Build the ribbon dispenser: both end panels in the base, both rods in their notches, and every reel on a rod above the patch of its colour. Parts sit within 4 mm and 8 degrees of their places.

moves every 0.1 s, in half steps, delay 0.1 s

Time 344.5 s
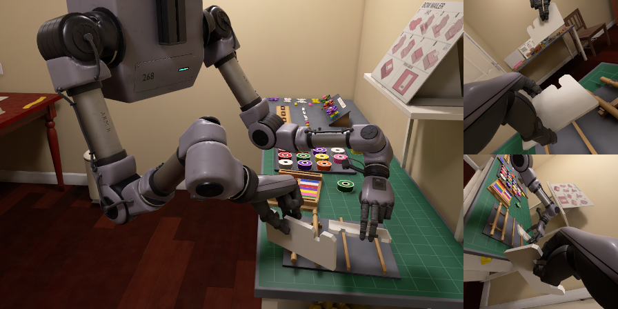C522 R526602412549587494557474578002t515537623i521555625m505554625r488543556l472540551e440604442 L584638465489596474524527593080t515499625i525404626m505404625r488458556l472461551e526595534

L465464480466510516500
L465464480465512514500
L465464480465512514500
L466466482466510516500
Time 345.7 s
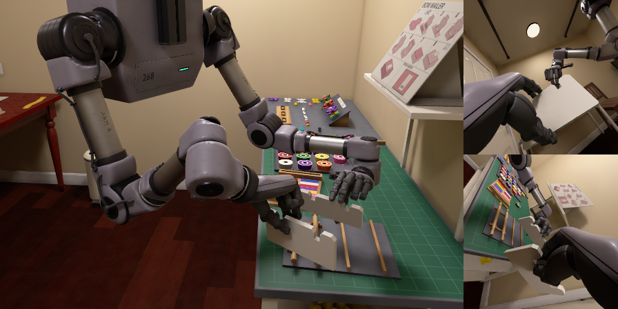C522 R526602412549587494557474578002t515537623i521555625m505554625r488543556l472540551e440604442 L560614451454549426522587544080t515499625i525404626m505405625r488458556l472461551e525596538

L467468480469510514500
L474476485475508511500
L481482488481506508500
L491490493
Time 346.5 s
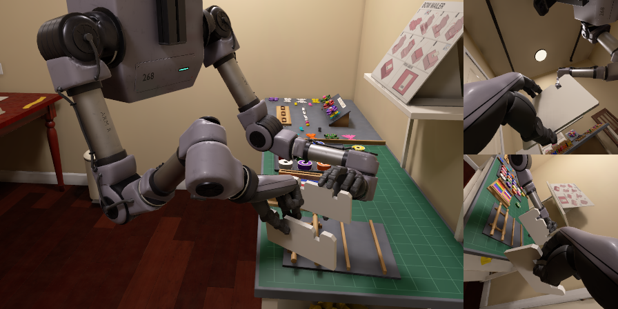C522 R526602412549587494557474578002t515537623i521555625m505554625r488543556l472540551e440604442 L553607446444525421515597521080t515499625i525404626m505405625r488458556l472461551e524596532

R483516490500502498500
R466534482500504498500
R446554472500506498500
R438564467500508498500
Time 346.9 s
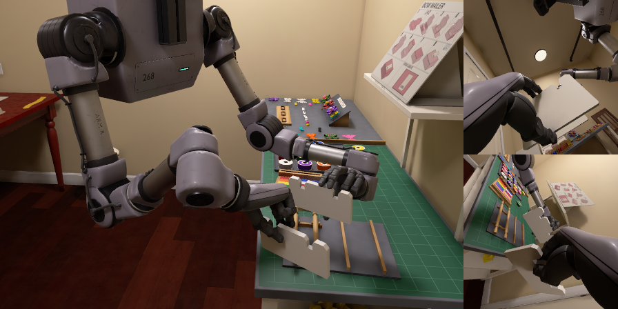C522 R521607410549587493558474577002t515537623i521555625m505554625r488543556l472540551e434605440 L553607446444525421515597521080t515499625i525404626m505405625r488458556l472461551e524596532

R434568465502508496500
R434570465502508496500
R431570464500508496500
R436566467500508496500
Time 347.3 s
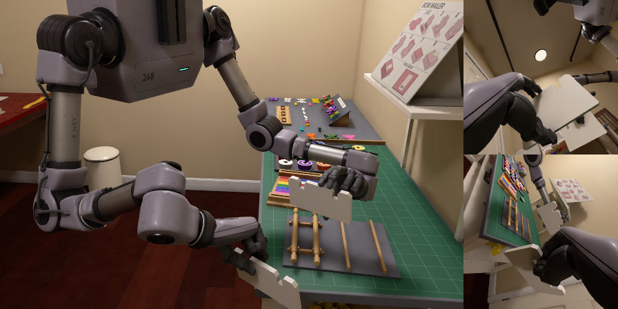C522 R508621403551586490562472573002t515537623i521555625m505554625r488543556l472540551e409604432 L553607446444526421515597521080t515499625i525404626m505405625r488458556l472461551e524596532

R449552474500508498500
R466536482500506498500
R483518490
hold
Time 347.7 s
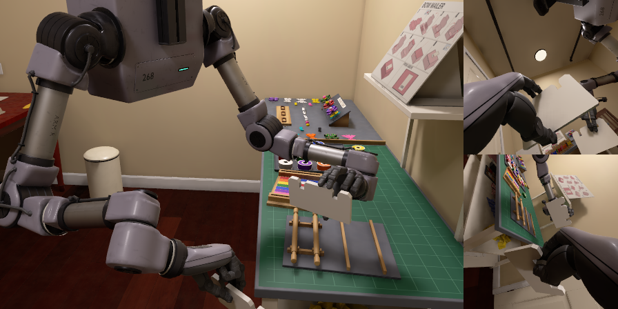C522 R498631397552585488565471570002t515537623i521555625m505554625r488543556l472540551e392599427 L553607446444526421515597521080t515499625i525404626m505405625r488458556l472461551e524596532

hold
hold
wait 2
R502500502
hold
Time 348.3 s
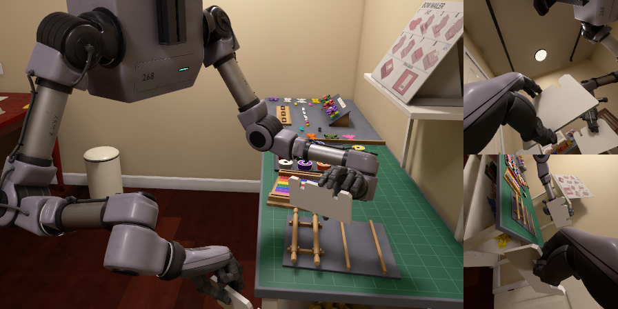C522 R498631397552585488565471570002t515537623i521555625m505554625r488543556l472540551e391599427 L553607446444525421515597521080t515499625i525404626m505405625r488458556l472461551e524596532

hold
hold
B500501500
B499504502
B497510505
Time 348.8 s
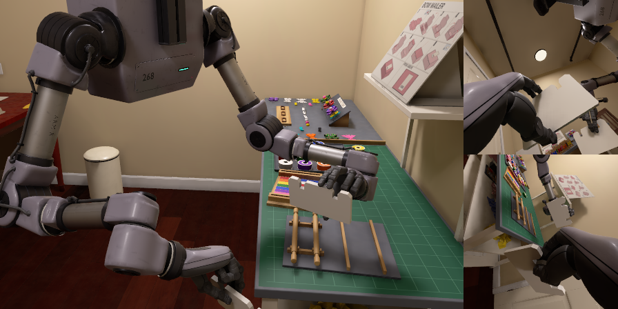C522 R498631398552585488565471570002t515537623i521555625m505554625r488543556l472540551e391599427 L553607446444525421515597521080t515499625i525404626m505405625r488458556l472461551e524596532

R500500502 B495517509
B493524512
B491531515
B489538519
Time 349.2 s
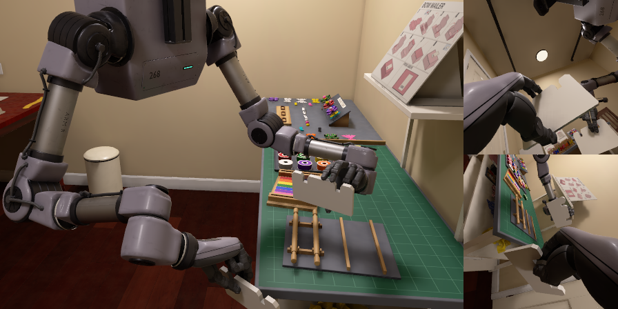C522 R504631406552585489563471572002t515537623i521555625m505554625r488543556l472540551e395599432 L557607457446525420514597521080t515499625i525404626m505405625r488458556l472461551e526596540

B487543522
B485549525
B484554527
B482560530
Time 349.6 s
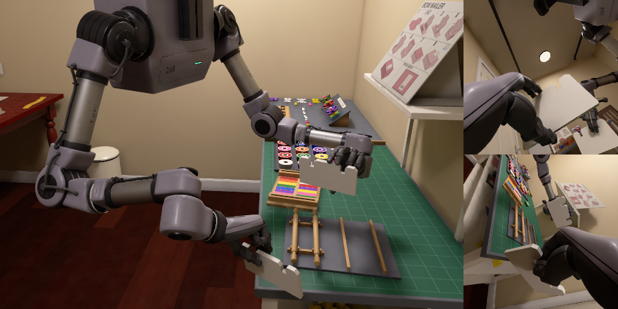C522 R516631429553585492558471576002t515537623i521555625m505554625r488543556l472540551e405599446 L566607482452525416513597522080t515499625i525404626m505405625r488458556l472461551e529596562

B481562532
Rt505535482i498478489 B480566534
B479568534
B478572536
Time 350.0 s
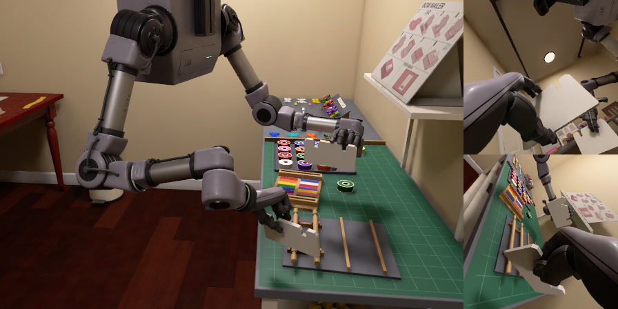C522 R531631462553585497551471581002t515537623i521555625m505554624r488543556l472540551e419599469 L576607520460525412511597523080t515499625i525404626m505405625r488458556l472461551e532596595

B477573537
B477573537
B477572536
B478571536
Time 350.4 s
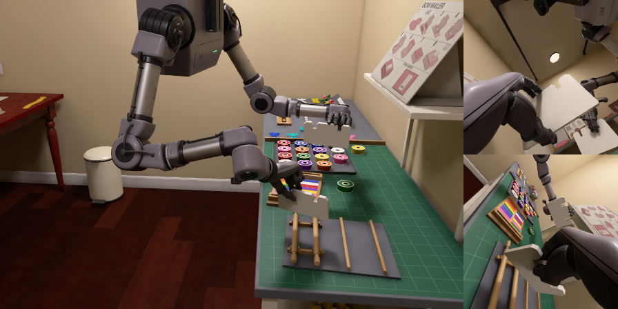C522 R545631502553585503542471586002t515537623i521555625m505554624r488543556l472540551e432599497 L583607565469526408508597524080t515499625i525404626m505405625r488458556l472461551e531596634

B478570536
B479568535
B480565533
B482561531
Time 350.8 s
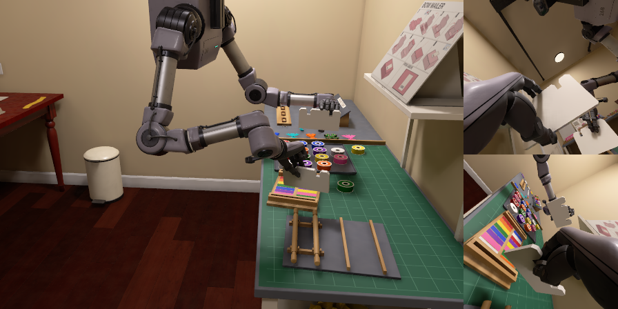C522 R552631537553585508534471589002t515537623i521555625m505554624r488543556l472540551e442599525 L585607603477526406506597525080t515499625i525404626m505405625r488458556l472461551e526596672

B483556528
B484552526
B486547524
B488541521
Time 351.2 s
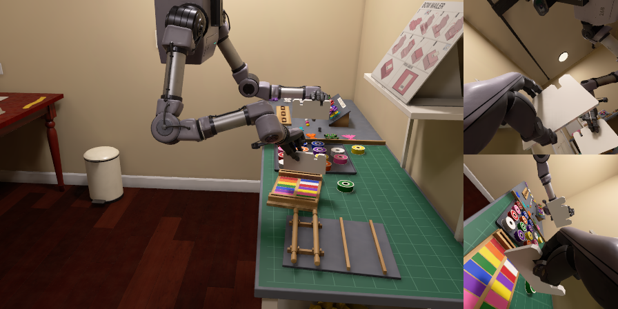C522 R557631570552585512526471592002t515537623i521555625m505554624r488543556l472540551e448599548 L584607638485526404504597525080t515499625i525404626m505405625r488458556l472461551e520596702

B490535517
B492528514
B494521511
B496514507
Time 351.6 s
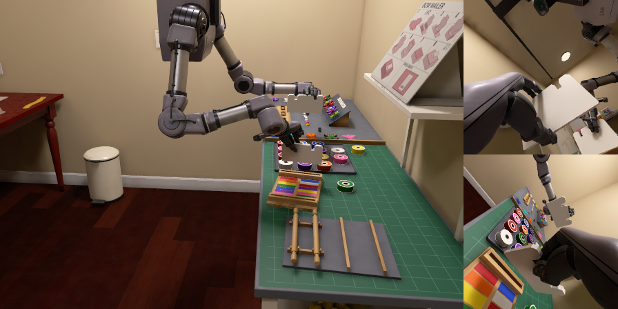C522 R558631593551585515521471593002t515537623i521555625m505554624r488543556l472540551e451599563 L582607662491526404502597526080t515499625i525404626m505405625r488458556l472461551e514596721

B498507504
hold
hold
hold
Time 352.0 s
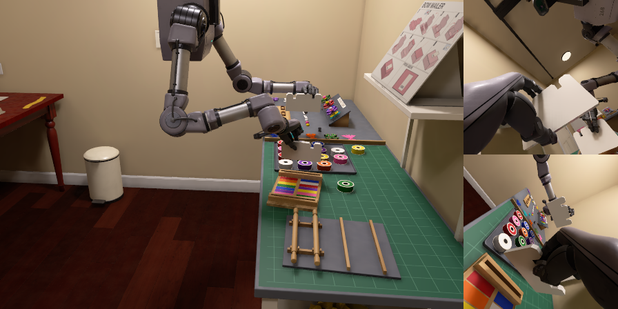C522 R559631596551585516520471594002t515537623i521555625m505554624r488543556l472540551e452599567 L581607666492526404502597525080t515499625i525404626m505405625r488458556l472461551e513596725

hold
hold
Lt500478500i500509501r500499499l500499499
hold
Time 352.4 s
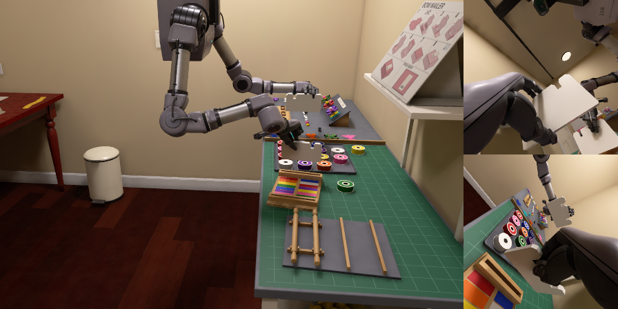C522 R559631596551585516520471594002t515537623i521555625m505554624r488543556l472540551e451599567 L581607666492525404502597525080t515499625i525404626m505405625r488458556l472461551e513596725

hold
R500522498
R502542498
R502548498
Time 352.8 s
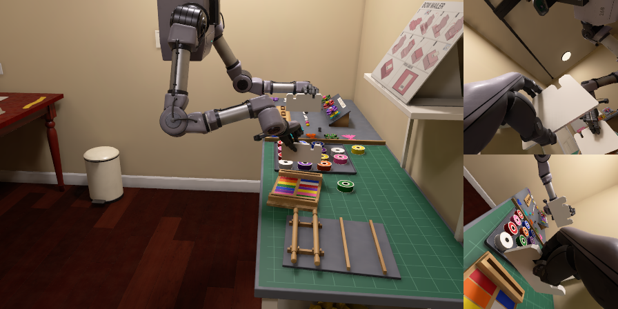C522 R559634595551585516520471594002t515537623i521555625m505554624r488543556l472540551e452599567 L581607666492525404502597525080t514499625i525404626m505404625r488457555l472460550e513596725

R502540498
R502522496500500500500 Lt502478500i500509501
R500508498
hold
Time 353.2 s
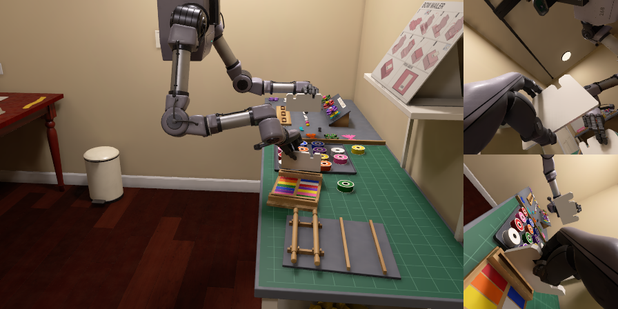C522 R559640595551585516520470593002t515537623i521555625m505554624r488543556l472540551e452600570 L581607666492525404502597525080t514499625i525404626m505404625r488457555l472460550e513596725

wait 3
R502500498
hold
Rt505535482m500478486
R500498500
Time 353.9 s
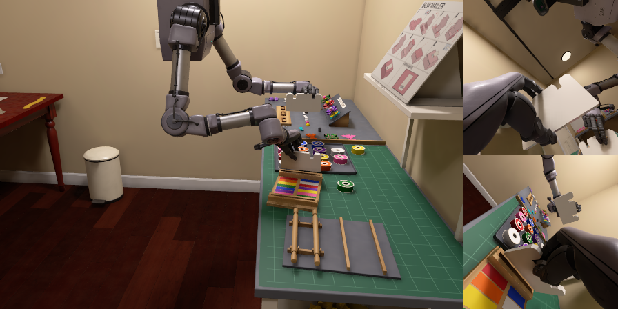C522 R559641595551585516520471593002t515537623i521555625m505554624r488543556l472540551e452600570 L581607666492525404502597525080t514499625i525404626m505404625r488457555l472460550e513596725

hold
R500500500 Lt503478500i500509501m499513500
R500506502498500502500
R500510502496498502500
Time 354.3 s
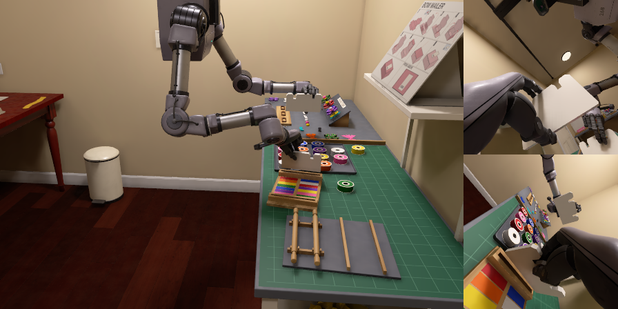C522 R559640595551585516520471593002t516536624i521554625m505553624r488543556l472540551e452600570 L581607666492525404502597525080t515499625i525404626m505404626r488457555l472460550e513596725

R500512502
R500510500
R500508500
R500506500
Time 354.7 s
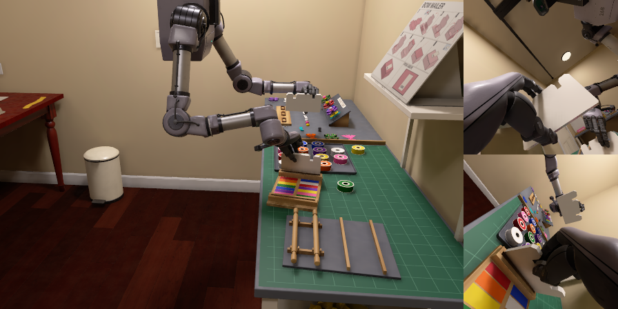C522 R559642595550585515519472594002t516536624i521554625m505553624r488543556l472540551e453601572 L581607666492525404502597525080t516499625i525404626m505405626r488457555l472460550e513596725

R500504498
hold
R500502496 Lt500478499i500509501m499513499
R498502496
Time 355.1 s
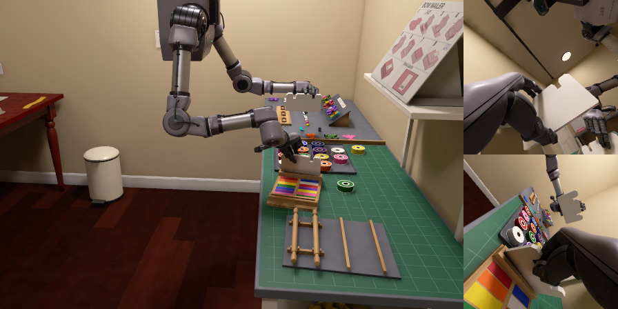C522 R559644595550585515519472594002t516536624i521554625m505553624r488543556l472540551e453601572 L581607666492525404502597525080t516499625i525404626m505405626r488457555l472460550e513596725

R500502496
R500504498 Lt501478500i500508501m499512499
hold
hold
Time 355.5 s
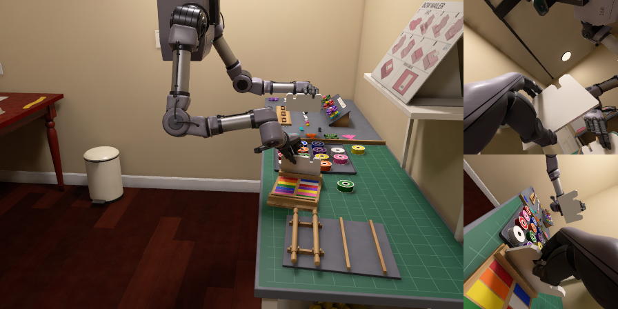C522 R559644594550585515519472594002t516536624i521554625m505553624r488543556l472540551e453601571 L581607666492525404502597525080t515500624i525405626m505405626r488457555l472460550e513596725

hold
R501500508490500503500
R504500514481500506500
R506502521477500507500
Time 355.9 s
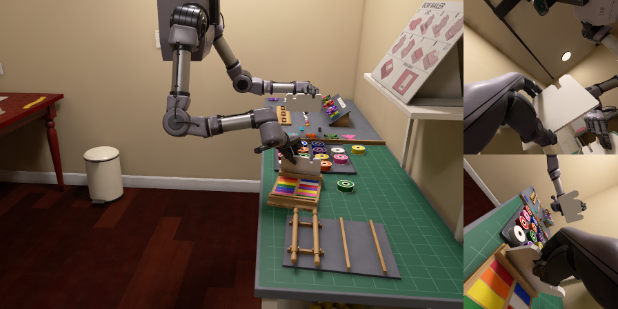C522 R559644594549586513519475595002t516536624i521554625m505553624r488543556l472540551e453601573 L581607665492525404502597525080t515500624i525405626m505405625r488457555l472460550e513596725

R505506522475500507500
R505512522475500509500
R505516522477500509500
R502522514485500506500t503536481m500481487
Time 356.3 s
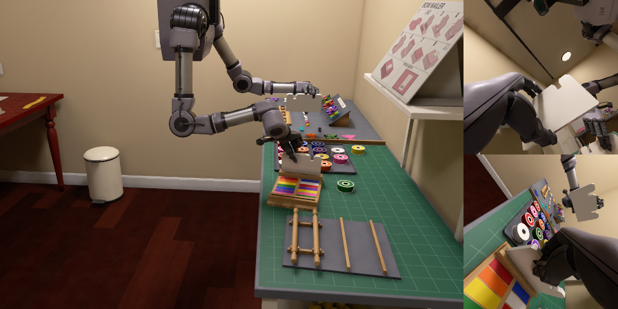C522 R560644597546589500520490598002t516536624i521554625m505552624r488543556l472540551e457606587 L581607665492525404502597525080t515500624i525405626m505405625r488457555l472460550e513596725

R499526506t505539478i499481491m500484491
R496526502
R498524502 Li501508501m499512500
Li501508501m499512500
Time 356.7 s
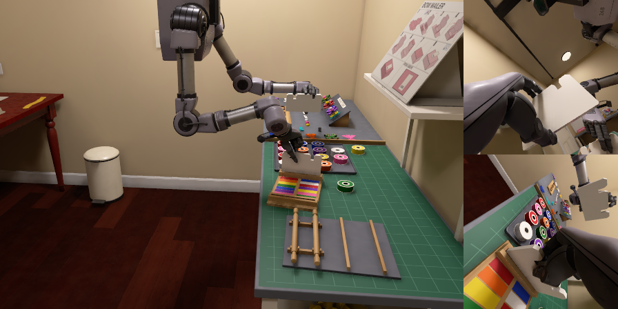C522 R560645599544589492520499598002t514535624i521553624m505551623r488543556l472540551e459607594 L581607665492525404502597525080t515500624i525405626m505405625r488457555l472460550e513596725

Li501508501m499512500
Li501508501m499512499
Li501508501m499512499
R496518502 Li501508501m499512499
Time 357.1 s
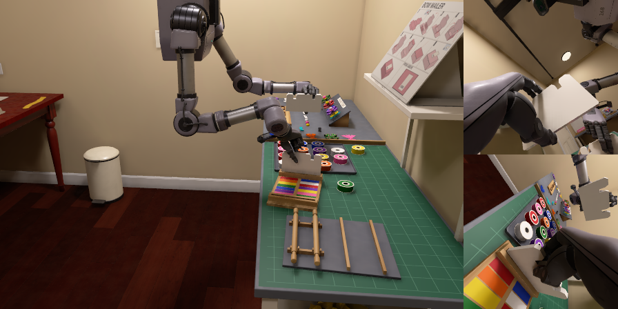C522 R560645599544589491520499598002t514535624i521553624m505551623r488543556l472540551e459607594 L581607665492525404502597525080t515500624i525405626m505405626r488457555l472460550e513596725

R496506502 Li501508501m499512500
R498492502 Li501508501m499512500
R498480500 Lt502477500i501508501m499512500
R500470498502500500500 Li501508501m499512499
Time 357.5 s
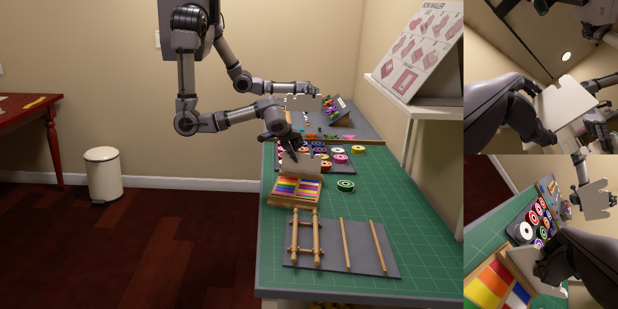C522 R560645599543590492520499598002t514535624i521553625m505552624r488543556l472540551e459607594 L581607666492525404502597525080t515500624i525405626m505405626r488457555l472460550e513596725

R499478492510500497500m500482489 Li501508501m499512499
R497490488519500494500 Li501508501m499512499
R494500483527500493500 Li501508501m499512500
R494500481531500492500 Li501508501m499512500
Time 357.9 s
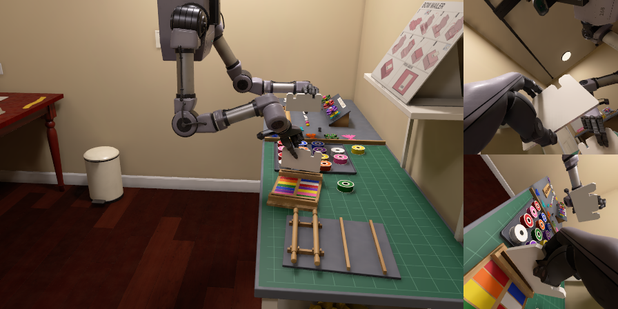C522 R560641598544590496520495598002t514535623i521554625m505552624r488543556l472540551e458606587 L581607666492526404502597525080t515500624i525405626m505405625r488457555l472460550e513596725

R496500482527500493500 Li501508501m499512500
R496500486519500494500 Li501508501m499512499
R497502494512500497500 Li501508501m499512499
Li501508501m499512499
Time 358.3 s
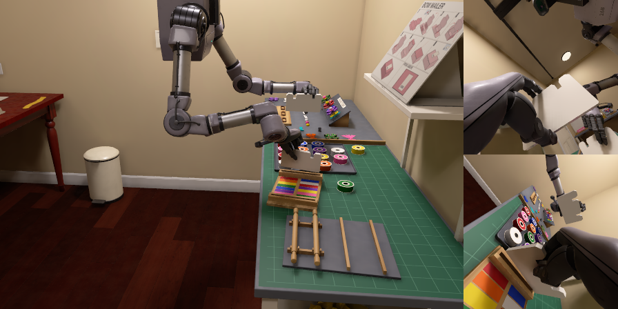C522 R559640595549586513519474595002t514535623i521554625m505552624r488543556l472540551e453601572 L581607665492525404502597525080t515500624i525405626m505405626r488457555l472460550e513596725

R500500500 Li501508501m499512500
Li501508501m499512500
R500500500498500498500 Li501508501m499512500
R500508502497500494500 Li501508501m499512499
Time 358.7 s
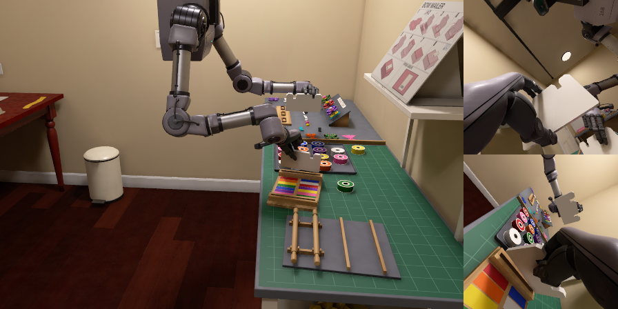C522 R559641595549586515519472594002t514535623i521554625m505552624r488543556l472540551e453601571 L581607666492526404502597525080t515500624i525405626m505405625r488457555l472460550e513596725

R502516504497500490500 Li501508501m499512499
R500520504497498490500 Li501508501m499512499
R500518502 Lt501477500i501508501m499512500
R500512500500500498500 Li501508501m499512500
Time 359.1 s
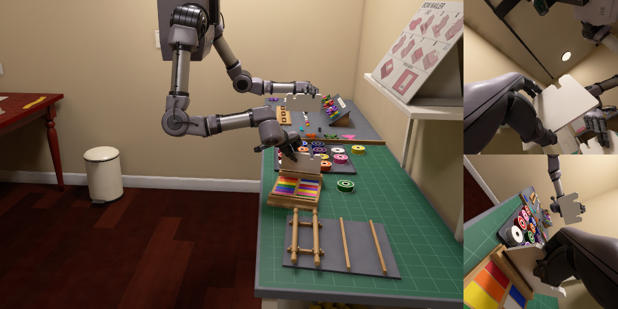C522 R559643596554583514517473595002t514535623i521554625m505552624r488543556l472540551e452601573 L581607666492526404502597525080t515500624i525405626m505405625r488457555l472460550e513596725

R502508500 Li501508501m499512500
R500506500t506538479m500481488 Li501508501m499512499
R500502498 Li501508501m499512499
R500500496 Li501508501m499512499
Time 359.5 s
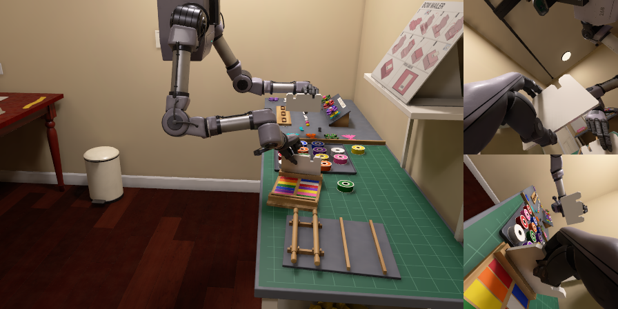C522 R559645596554583514517473595002t514535623i521554625m505552624r488543556l472540551e452602574 L581607666492525404502597525080t515499624i525405626m505405626r488457555l472460550e513596725

R497502494 Li501508501m499512500
Li501508501m499512500
R500504498 Li501508501m499512500
Li501508501m499512500
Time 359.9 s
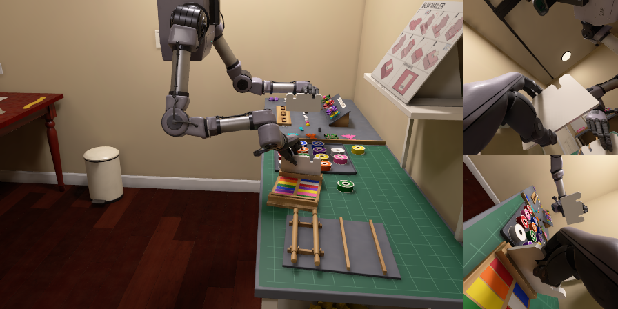C522 R559645595554583514517473595002t514535623i521554625m505552624r488543556l472540551e452601573 L581607666492525404502597525080t515499624i525405626m505405625r488457555l472460550e513596725

R500502500 Li501508501m499512499
Li501508501m499512499
Li501508501m499513499
R500500500498500500500 Li501508501m499512500
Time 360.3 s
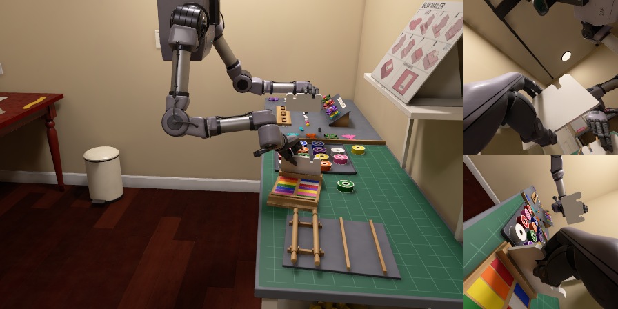C522 R559646595554583514517473595002t514535623i521554625m505552624r488543556l472540551e452601573 L581607666492525404502597525080t515499624i525405626m505405625r488457555l472460550e513596725

R501500506490500501500 Li501508501m499512500
R503500512482500504500 Li501508501m499512500
R506502515477500507500 Li501508501m499513499
R506504517475500509500 Li501508501m499513499
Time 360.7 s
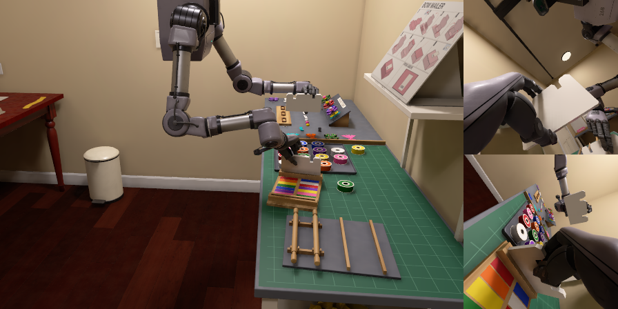C522 R559646596554584509517479596002t514535623i521554625m505552624r488543556l472540551e453603577 L581607665492525404502597525080t515499624i525405626m505405626r488457555l472460550e513596725

R506506517473500507500 Li501508501m499512499
R504508516475500507500 Li501508501m499512500
R503510510484500504500 Li501508501m499512500
R502512504494500503500 Li501508501m499512500
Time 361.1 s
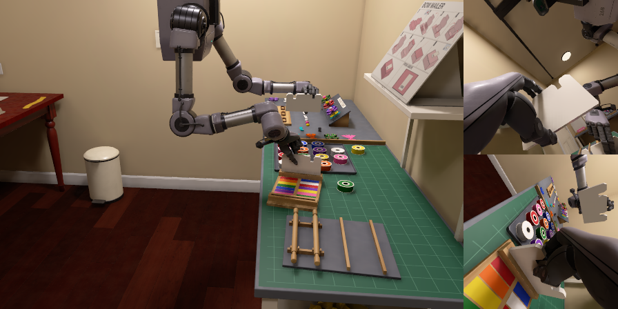C522 R560647599549587494518497598002t514535623i521554625m505552624r488543556l472540551e457607592 L581607666492525404502597525080t515499624i525405626m505405625r488457555l472460550e513596725

R500510498 Li501508501m499513499
R500506500 Li501508501m499513499
Li501508501m499512499
Rt506538480m500481487 Li501508501m499512500
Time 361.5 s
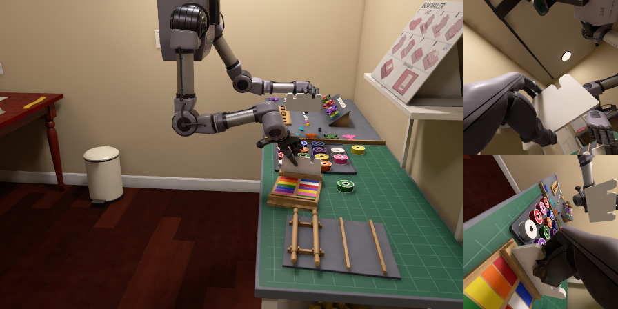C522 R560649599548587491518500598002t514535623i521554625m505552624r488543556l472540551e458607595 L581607666492525404502597525080t515499624i525405626m505405625r488457555l472460550e513596725

Li501508501m499512500
Li501508501m499512500
Rt504529487i499485493m500485491 Li501508501m499513499
Rt501511497i500495498m500495497 Li501508501m499513499
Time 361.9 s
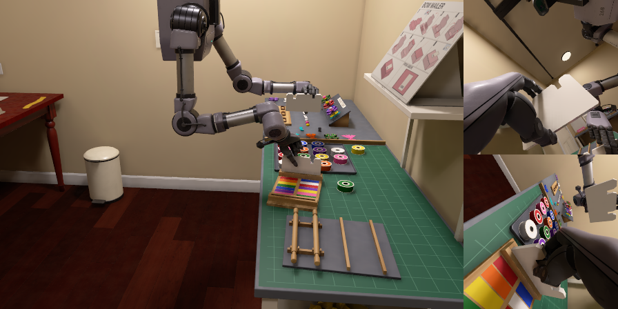C522 R560649599548587492518500598002t514535624i521554625m505552624r488543556l472540551e458607595 L581607666492525404502597525080t515499624i525405626m505405626r488457555l472460550e513596725

Rt500499500i500501500m500501500 Li501508501m499512499
Li501508501m499512500
Ri500501500 Li501508501m499512500
Rt500500499m500501500 Li501508501m499512500
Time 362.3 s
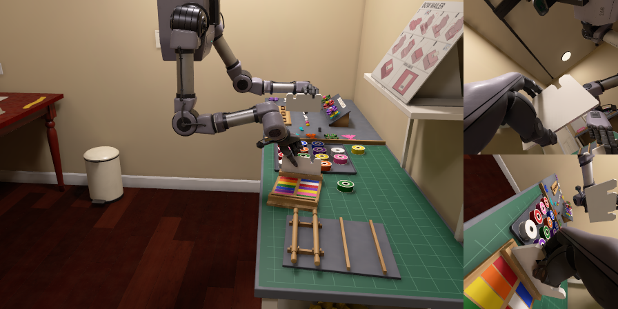C522 R560649599548587492518500598006t514533624i521555625m505554624r488543556l472540551e458607595 L581607666492525404502597525080t515499624i525405626m505405625r488457555l472460550e513596725

Rt500498500i500503500m500503500 Li501508501m499513499
Rt500496500i500504500m500504500 Li501508501m499513499
Rt500497500 Li501508501m499512499
Rt501500500i500503500m500504500r500498504l500498503 Lt502477500i501508501m499512500
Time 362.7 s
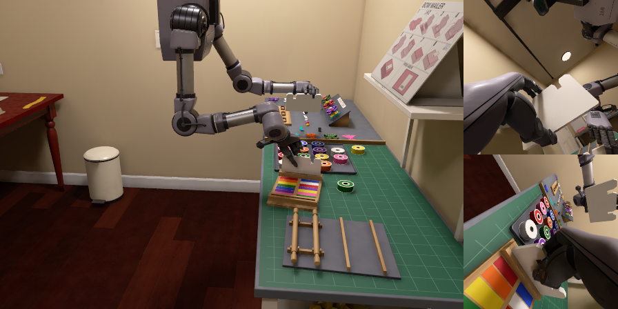C522 R560650599548587492518500598011t514531624i521558625m505556624r488543556l472540551e458607595 L581607666492525404502597525080t515499624i525405626m505405625r488457555l472460550e513596725

R498496500t501500500i500504500m500505501r500497506l501497505 L500500496i501508501m499512500
R486474502t501497501i501507500m500508501r500497507l501498507 L502500482i501508501m499512500
R474446505m500507501r500499505 L504500463i501508501m499512499
R477416509502500500500r500500504l500500503 L506500451i501508501m499512499
